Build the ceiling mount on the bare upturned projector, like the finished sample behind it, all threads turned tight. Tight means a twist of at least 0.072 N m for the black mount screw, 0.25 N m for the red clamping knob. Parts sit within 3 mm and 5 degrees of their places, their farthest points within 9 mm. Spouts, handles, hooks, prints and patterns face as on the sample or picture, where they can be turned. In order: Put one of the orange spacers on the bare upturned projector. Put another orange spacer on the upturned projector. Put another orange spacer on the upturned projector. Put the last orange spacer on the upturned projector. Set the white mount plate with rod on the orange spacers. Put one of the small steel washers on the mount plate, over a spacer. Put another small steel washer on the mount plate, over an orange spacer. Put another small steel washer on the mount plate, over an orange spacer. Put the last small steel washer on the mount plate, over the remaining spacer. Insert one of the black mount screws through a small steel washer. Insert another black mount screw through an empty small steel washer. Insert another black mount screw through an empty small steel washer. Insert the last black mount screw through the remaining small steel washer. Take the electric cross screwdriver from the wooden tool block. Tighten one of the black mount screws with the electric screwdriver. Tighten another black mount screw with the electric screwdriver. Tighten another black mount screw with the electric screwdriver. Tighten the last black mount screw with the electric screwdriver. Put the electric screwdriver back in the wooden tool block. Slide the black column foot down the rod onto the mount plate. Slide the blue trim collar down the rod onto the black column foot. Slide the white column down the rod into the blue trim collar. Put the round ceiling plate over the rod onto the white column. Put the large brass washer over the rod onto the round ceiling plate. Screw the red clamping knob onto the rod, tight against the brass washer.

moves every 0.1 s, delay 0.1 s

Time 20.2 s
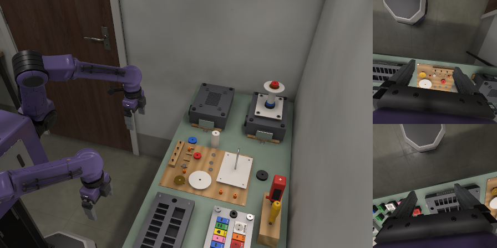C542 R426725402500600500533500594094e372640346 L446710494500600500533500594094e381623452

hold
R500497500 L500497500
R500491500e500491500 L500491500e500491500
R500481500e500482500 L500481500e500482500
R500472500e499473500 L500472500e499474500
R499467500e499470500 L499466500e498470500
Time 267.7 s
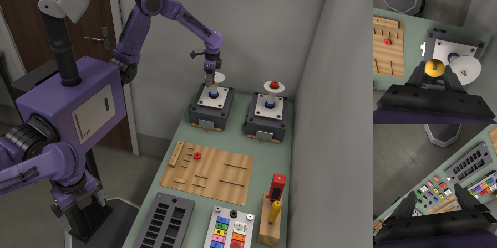C542 R431681366500600500570500571094e352652352 L527709569499600500527501596048e462605545

L519498554e531519500
L513510539e526518503
L507512522
L503509511
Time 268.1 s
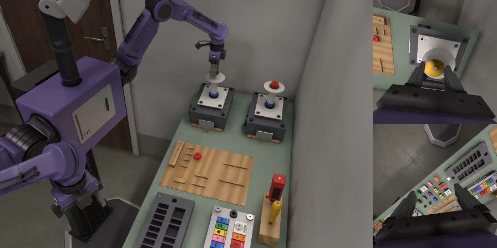C542 R431681366500600500570500571094e352652352 L532708585499600500528500596048e471610546

hold
hold
hold
hold
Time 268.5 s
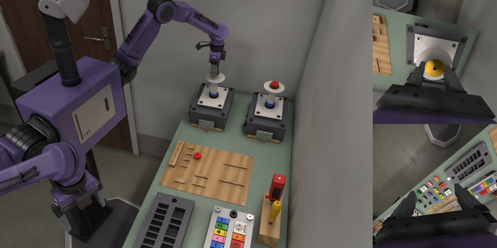C542 R431681366500600500570500571094e352652352 L533709587500600500528500596048e473612546

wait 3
L502502499
L504506499
L504510499
L503512500
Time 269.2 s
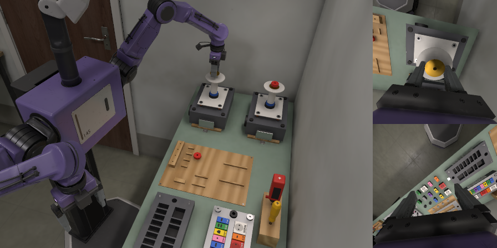C542 R431681366500600500570500571094e352652352 L533710587500600500528500596048e474612546

L501511500
L500510500
hold
hold
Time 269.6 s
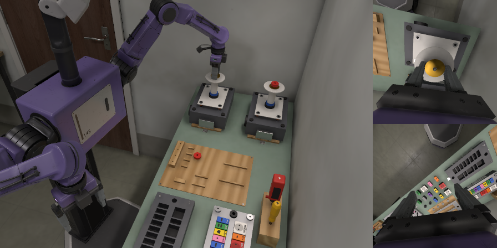C542 R431681366500600500570500571094e352652352 L534714587500600500528500596048e475614547

hold
hold
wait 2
L500500500500500500510
hold
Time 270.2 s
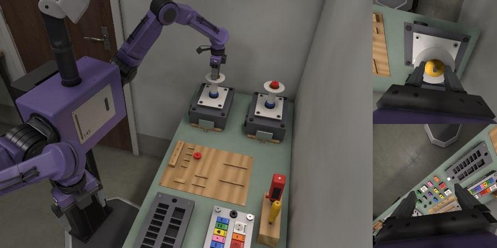C542 R431681366500600500570500571094e352652352 L534714587500600500528500596048e475614547

hold
hold
L500494500500498500500
L499483499500496500500
L493474494500491500500
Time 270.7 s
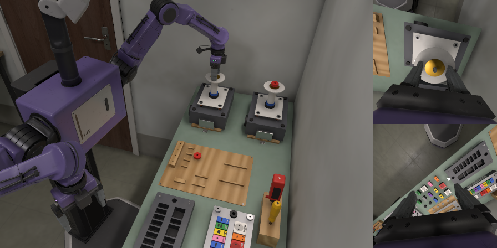C542 R431681366500600500570500571094e352652352 L534714587500600500527500596058e475614547

L481470485500485500500e484480470
L472477474500479500500e483479458
L469490465500476500500e485482453
L472503459500474500500
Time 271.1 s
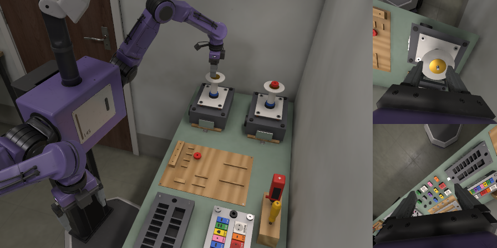C542 R431681366500600500570500571094e352652352 L530707583500600500515500599058e471609541

L477513457500474500500
L482519457500473500489
L486521457500474500500
L489522458499473500500
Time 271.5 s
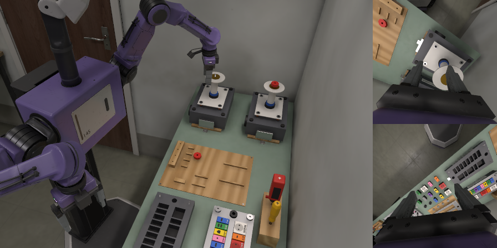C542 R431681366500600500570500571094e352652352 L522709571500600501488499599058e468606528

L490522458499474501500
L492522459499473500500
L493522460500474500500
L493522461500474500500
